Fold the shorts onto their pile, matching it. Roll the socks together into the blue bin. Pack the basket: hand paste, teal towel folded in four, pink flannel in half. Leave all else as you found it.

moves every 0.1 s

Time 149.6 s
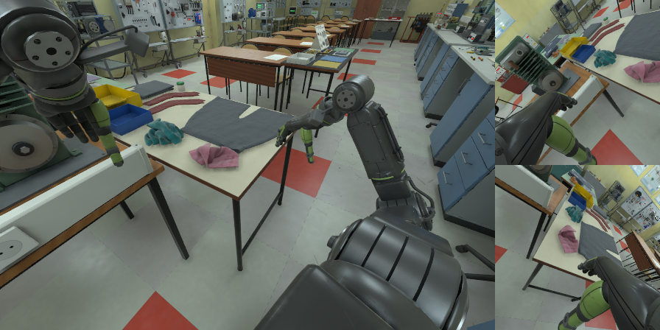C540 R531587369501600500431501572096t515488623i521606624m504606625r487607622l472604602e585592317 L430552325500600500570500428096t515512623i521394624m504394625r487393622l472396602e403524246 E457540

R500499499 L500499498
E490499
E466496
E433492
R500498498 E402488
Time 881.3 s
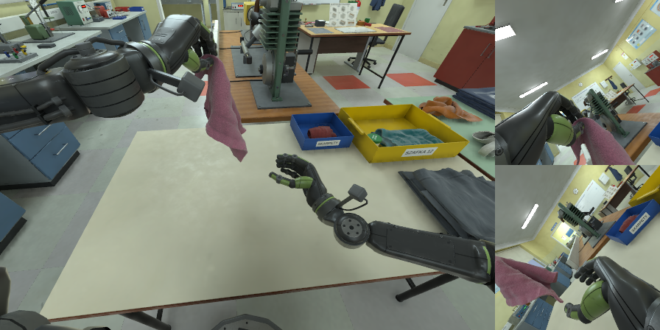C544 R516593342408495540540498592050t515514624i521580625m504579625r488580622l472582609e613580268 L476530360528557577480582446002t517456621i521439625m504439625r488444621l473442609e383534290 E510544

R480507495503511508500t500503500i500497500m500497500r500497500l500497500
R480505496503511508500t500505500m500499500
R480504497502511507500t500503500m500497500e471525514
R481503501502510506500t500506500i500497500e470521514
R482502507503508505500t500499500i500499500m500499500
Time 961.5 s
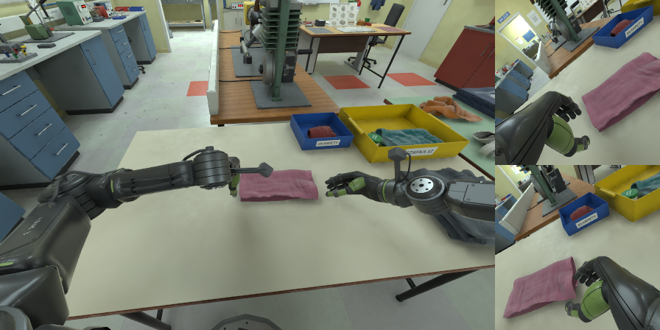C544 R560616343418556512535532588046t515517625i521577625m504577625r488578622l472579609e620537262 L486612344505600507499507400042t515482625i521425626m504425625r487424622l472422609e408582308 E510544

R499497499500499499500 L498498499
R500496500501498497500e499497501 L497497499
R500496501501498496500i500501500e499497501 L497497500
R500496501500498495500e498497502 L497497500500501499500
R500495502501498495500e498496502 L497496500501501499500
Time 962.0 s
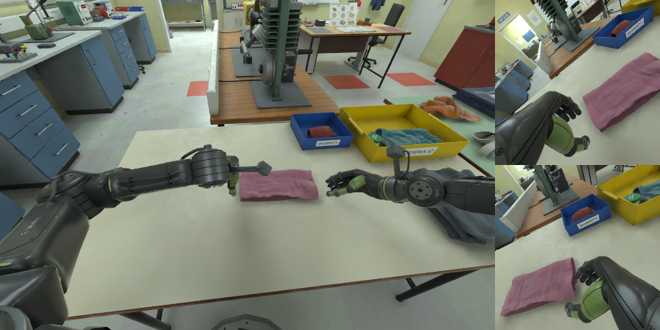C544 R560615344421560510534530589049t515515625i521579625m504579625r487579622l472581609e619535263 L486611344506600507499507400042t515482625i521425626m504425625r487424622l472422609e407581308 E510544

R501494502501496493500e497494502 L496495499501501499500
R501492503501494490500e496492503 L495494499501501498500
R500491503502493488500e496492503 L493493500501502498500
R500490504502493487500e496493503 L492493501502502498500
R500491504502493487500e497496502 L492493500
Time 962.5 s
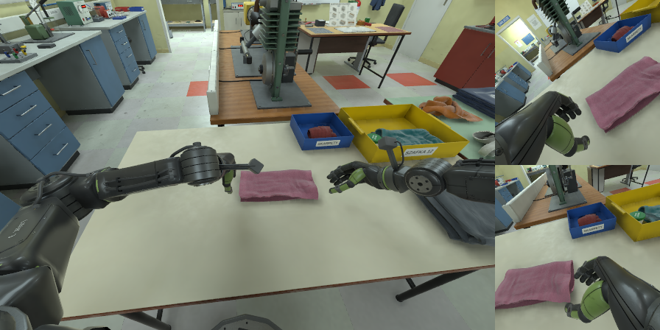C544 R561612346432574504529521593049t515515625i521579625m504579625r488579622l472581609e617531264 L483608345509599510496510401042t515482625i521425626m504425625r487424622l472422609e403580305 E510544

R500491504502493487500e498498502 L492492500501501498500
R500492503502492487500e497498504 L493492500501502498500
R499493503502492486500e497499505 L492492500502502498500
R499494504502492486500e496500506 L492492501502502498500
R498495504502492486500e496501507 L492492501501502497500
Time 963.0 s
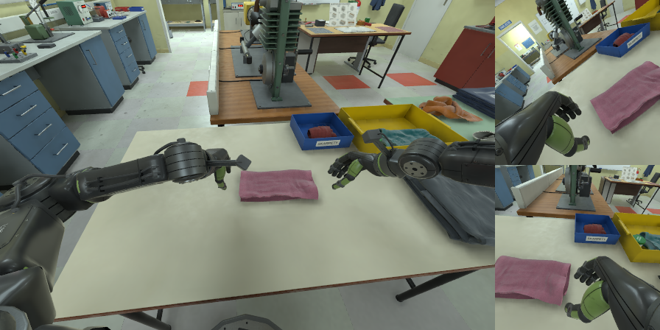C544 R562609348453588499519512597049t515515625i521579625m504579625r488579622l472581609e616530266 L479604345513598512494513401042t515482625i521425626m504425625r487424622l472422609e397578302 E510544

R498495504503490488500e499506505 L491492501501502497500
R498496504504487491500e502511503 L491491501
R499497503505485493500e503514502 L492492500501501498500
R499497504505485494500 L492491501501502498500
R498497504505485494500 L491492501500502497500
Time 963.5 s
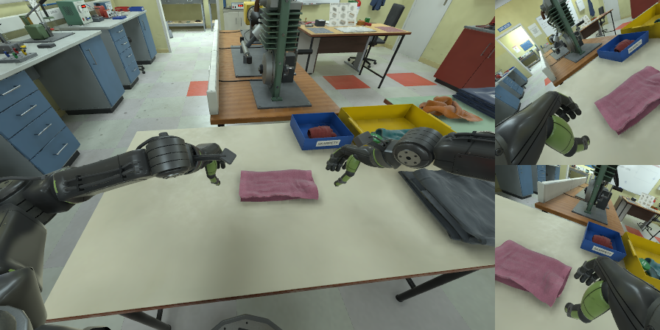C544 R562608351470595496496503600049t515515625i521579625m504579625r488579622l472581609e616535267 L475600346517598513491515401042t515482625i521425626m504425625r487424622l472422609e391575298 E510544

R498497504505484493500 L490492501500502497500
R498497503506484493500 L490492501501502498500
R498498503506484493500 L491491501501502498500
R499498504505484494500 L491491501500501497500
R499498504505484494500 L491491502500501497500
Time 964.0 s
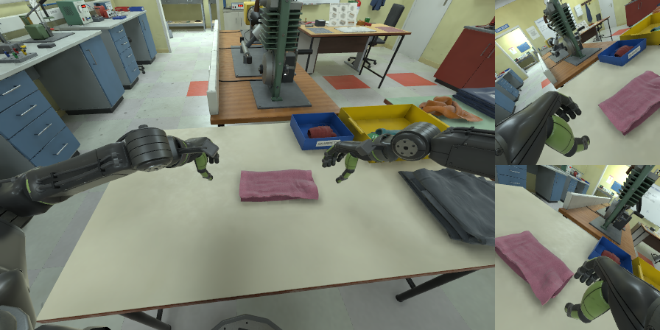C544 R562607353483598498466496594049t515515625i521579625m504579625r488579622l472581609e616538269 L470596347523597513489516402042t515482625i521425626m504425625r487424622l472422609e385572293 E510544

R499498503505484493500 L491492502500502498500
R498498503506484493500 L490492501501502498500
R498498503506484493500 L490491501501502497500
R499499503505484494500 L491492501500502497500
R498500503503484496500 L491492502500502497500
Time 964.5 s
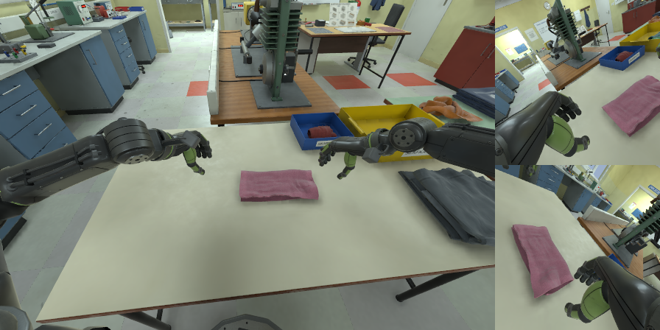C544 R562607356494600505439493579049t515515625i521579625m504579625r488579622l472581609e616543271 L465592348528595512486517402042t515482625i521425626m504425625r487424622l472422609e380569287 E510544

R497502504501483499500 L490491503500503497500
R494504504501482500500 L490490503500503496500
R492506504501483501500e491513513 L490490502500503495500
R490507504501483501500 L490491502500503496500
R489508504501483500500 L490491502500503496500
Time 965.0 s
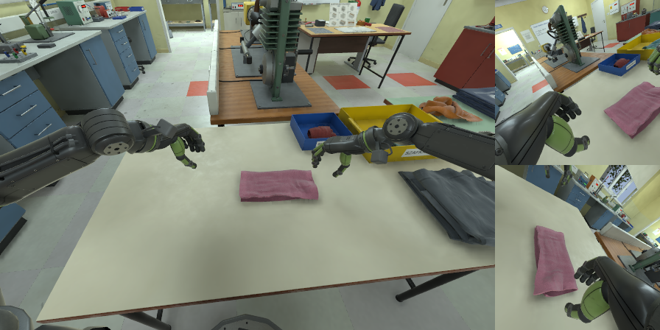C544 R558610358493600504417492556049t515515625i521579625m504579625r488579622l472581609e612551277 L460587350535593511482518403042t515482625i521425626m504425625r487424622l472422609e375565281 E510544

R489510503501484500500 L491491502500504496500
R490510503500484500500 L491490502500503496500
R491510502500484500500 L492491501500503496500
R492510501501485501500 L492492501500503496500
R494509500501486501500 L493493501500503496500
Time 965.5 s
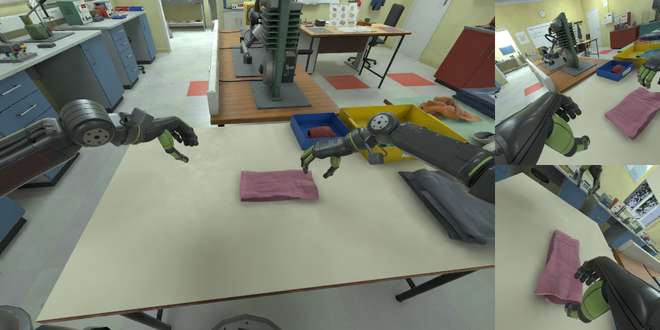C544 R553616360491600502405491529049t515515625i521579625m504579625r488579622l472581609e604559285 L456583351543590508477519405042t515482625i521425626m504425625r487424622l472422609e372562275 E510544

R496508499500486500500 L494493501500502497500
R497508499500486500500 L494493501500502497500
R498508499500487500500 L495494501500503497500
R499508500501488500500 L495494501499503497500
R499507499501489500500 L496494500499502497500
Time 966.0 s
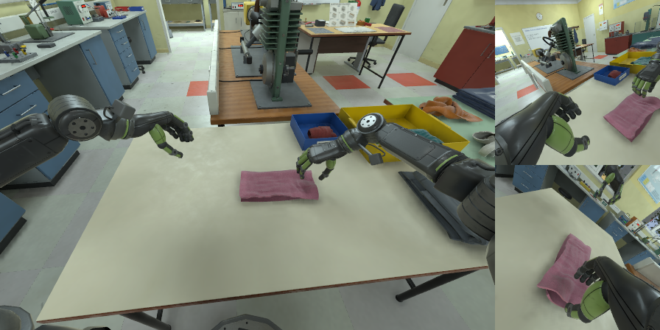C544 R551621360491600500401491504049t515515625i521579625m504579625r488579622l472581609e595563291 L453580352549587505473520406042t515482625i521425626m504425625r487424622l472422609e371561273 E510544

R500504499500493500500
L500498499
hold
hold
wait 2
R501499499 L502499498
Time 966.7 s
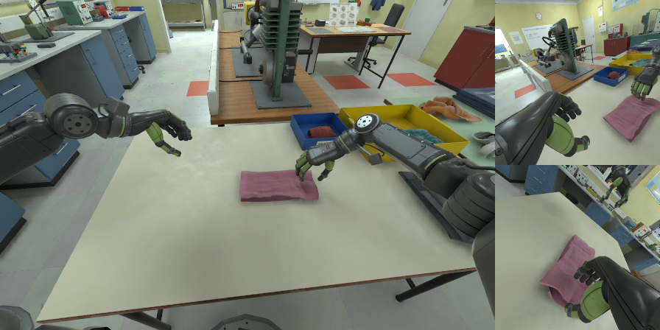C544 R551622360491600500400491498049t515515625i521579625m504579625r488579622l472581609e592564292 L452579352550586504473520406042t515482625i521425626m504425625r487424622l472422609e371560272 E510544

R502499499
L502499498
hold
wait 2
R501500499
R502502500
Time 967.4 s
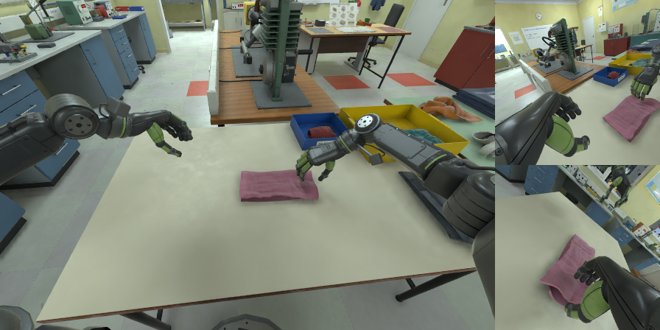C544 R551623360491600500400491498049t515515625i521579625m504579625r488579622l472581609e592564292 L453579352550586504473520406042t515482625i521425626m504425625r487424622l472422609e371560272 E510544

R502504500
R502505499
R502505499500499500500
R502505499
R501505499e497500501
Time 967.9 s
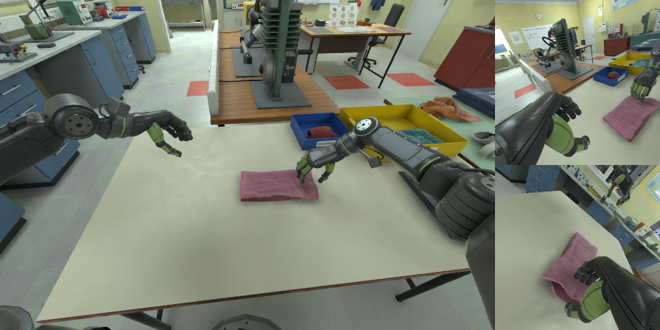C544 R552626360491600499400491497049t515515625i521579625m504579625r488579622l472581609e591566293 L453579352550586504473520406042t515482625i521425626m504425625r487424622l472422609e371560272 E510544

R500504499
R501504499
R501505499500500501500
R501505499
R500504499
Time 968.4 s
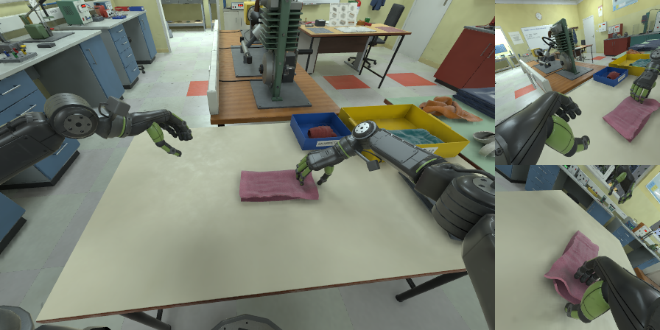C544 R552628360490599499401490497049t515515625i521579625m504579625r488579622l472581609e590567293 L453579352550586504473520406042t515482625i521425626m504425625r487424622l472422609e371560272 E510544

R501503499
R501502499
hold
hold
R500502498t500503500i500499500r500494500l500494500
R499502498501500500500t500508499i500496500m500498500 L501499499
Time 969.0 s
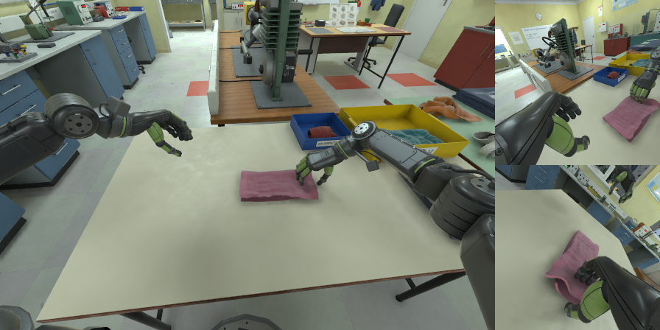C544 R552629361490600499401490497049t515515624i521579625m504579625r488579622l472580609e589567294 L453579352550586504473520406042t515482625i521425626m504425625r487424622l472422609e371561273 E510544

R498503499t501514498i500493499m500497499
R498502499500500500500t501514498i500493499m500496500l500498500
R498502498t501516497i500491498m500495499r500497500l500497500
R499501498t501513498i500491499m500494500r500496500l500496500
R500501498500500501500t501510498i500491499m500494500r500495500l500496500
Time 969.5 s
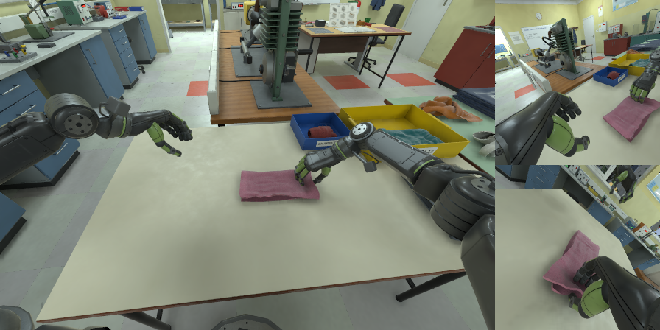C544 R551629361490600500401490497022t516534622i521569624m504573624r488571622l472573609e590567294 L453579352550586504473520406042t515482625i521425626m504425625r487424622l472422609e371560272 E510544

R500501498500500502500t500507499i500493500m500495500r500495500l500496500
R500501499500500503500t500505499i500493499m500495500r500495500l500495500
R500501499500500503500t500505499i500494499m500495500r500495500l500495500
R500500498500500504500t500505499i500494499m500495500r500496500l500495500
R500500498500500504500i499494499m500496500r500496500l500496500
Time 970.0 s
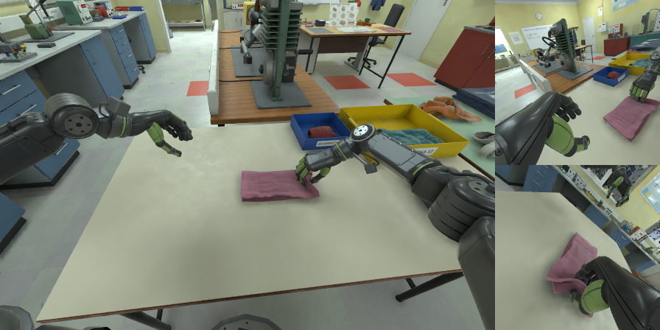C544 R549629361484599500401484496008t516540621i521562624m504565624r488564622l472566609e589569293 L453579352550586504473520406042t515482625i521425626m504425625r487424622l472422609e371560272 E510544

Rt500506498i499494499m500496499r500497500l500496500
R501500499500500501500i500494498m500496499r500497500
R501500499t500505499i500495499r500497500l500497500
Rt500502499i500496499m500498500
Rt500500501i500497500
Rt500498501i500498500m500500501r500498500
Rt499497501i500499500l501499500
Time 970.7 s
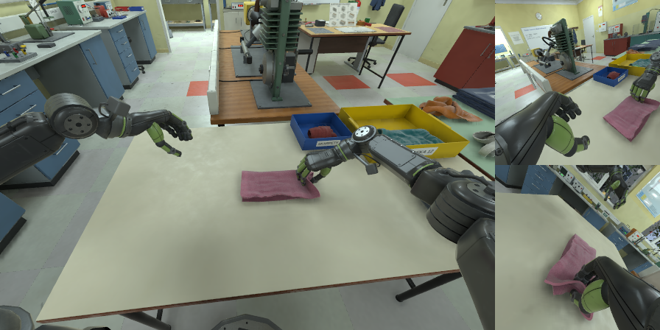C544 R549629361482598500402482497007t516539622i521561625m504562624r488559622l472561609e589570293 L453579352550586504473520406042t515482625i521425626m504425625r487424622l472422609e371560272 E510544

Rt499496501
Rr500499500l500498500
Rt500497501i500500501l500499500
hold
Rt500499500
Rt500506499i500497499m500498500r500499500
Rt501512497i500494498m500497500l500499500
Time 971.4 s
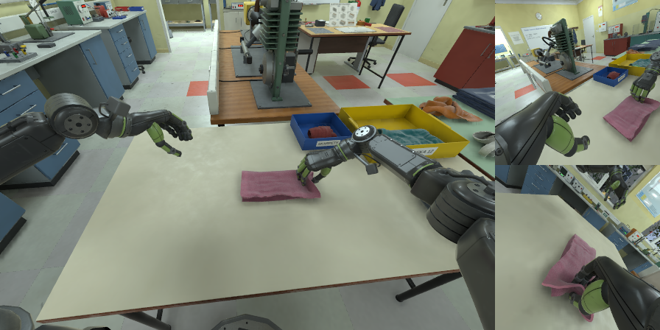C544 R549629361482598500402482497010t515536623i521560625m504562625r487558622l473559609e589570293 L453579352550586504473520406042t515482625i521425626m504425625r487424622l472422609e371560272 E510544

Rt501512496m500497499
Rt501512496i500493498m501496499r500498500
Rt501513495i500492497m501495498l500499500
Ri499491497
Rm500496499l500499500
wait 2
Rt501513495i500491497r500499499
Rm500496499l500499500
hold
Rr500499500
hold
R501500499
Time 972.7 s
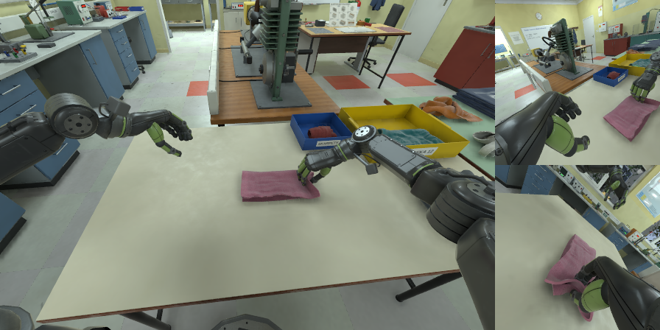C544 R549629361482598500402482497004t516540623i521559625m504559625r487555621l472556609e589570293 L453579352550586504473520406042t515482625i521425626m504425625r487424622l472422609e371560272 E510544

R501496499499500504500
R501490499499501508500
R499486498499501508500
R499484498500500506500
R498483499500500505500
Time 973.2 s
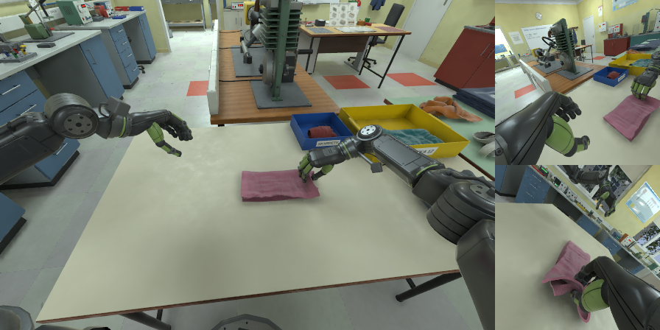C544 R548624360472596499404472498003t516540622i521559625m504559625r487554621l472556609e590570293 L453579352550586504473520406042t515482625i521425626m504425625r487424622l472422609e371560272 E510544

R498482499500500505500
R498483498500500504500
R498484498500500504500
R497485499500500504500
R497487499500500503500i499490497
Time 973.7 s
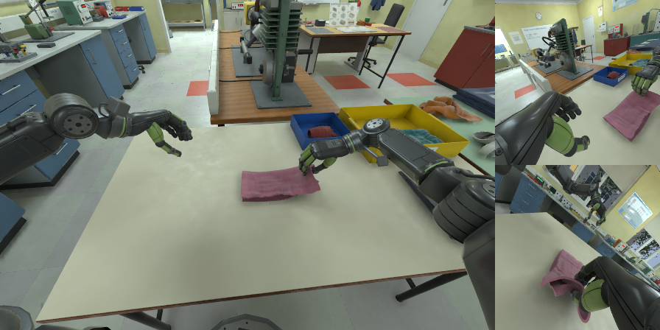C544 R547616360464593499407464498003t516540622i521559625m504559625r487554621l472556609e591569292 L453579352550586504473520406042t515482625i521425626m504425625r487424622l472422609e371560272 E510544

R498492498
hold
Rt502513495m500496498l500499500
Rr500499500
R500497499
R497490499500500501500
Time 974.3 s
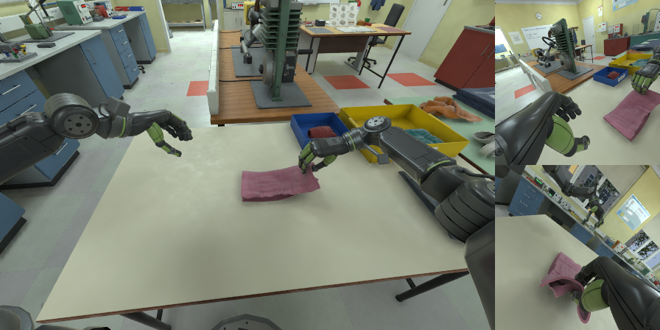C544 R546614360463593499407463498003t515540622i520559625m504559625r487554622l472556609e592568292 L453579352550586504473520406042t515482625i521425626m504425625r487424622l472422609e371560272 E510544

R494482498
R493477498500499501500
R491476498500499502500
R489475497
R489475497501500502500
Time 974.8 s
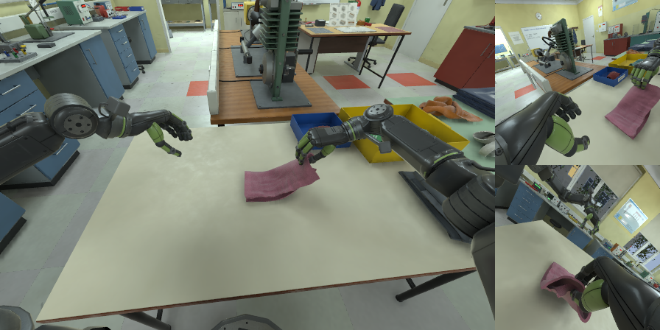C544 R541603360461592498408461497003t515540622i520559625m504559625r487554622l472555609e593564292 L453579352550586504473520406042t515482625i521425626m504425625r487424622l472422609e371560272 E510544

R488475497
R486474497
R484474497500501499500e500484502
R481474496500502498500
R481475496500502498500
